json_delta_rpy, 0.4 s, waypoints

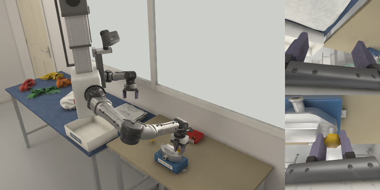R 475 -481 146, 0 0 -100, 62 -78 0, 31. L 326 220 190, -13 -32 -94, 79 -61 9, 94. Base. Camera -3 -1705 1173, 19 87 -45, 97 -25 -6

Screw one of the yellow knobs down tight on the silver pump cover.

{"right": {"position": {"x": 0.0, "y": 0.0, "z": -1.0}, "rotation": {"roll": 0.0, "pitch": 0.0, "yaw": -1.3}, "grip": 0.49}, "left": {"position": {"x": -0.2, "y": 0.0, "z": 0.3}}}
